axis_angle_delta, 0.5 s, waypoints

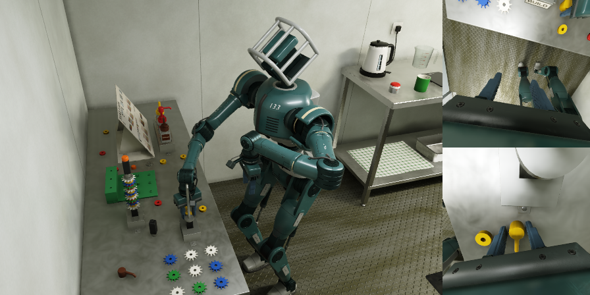R 516 24 16, 1 1 -100, 100 1 1, 39. L 331 201 226, 0 0 -100, -25 -97 0, 60. Base. Camera 982 1118 1157, -41 -72 -56, -87 50 0

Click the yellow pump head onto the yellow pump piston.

right position: 0.0 -0.2 1.1; rotation: 0.23 0.07 -0.97 0.1; gripper: 1.8
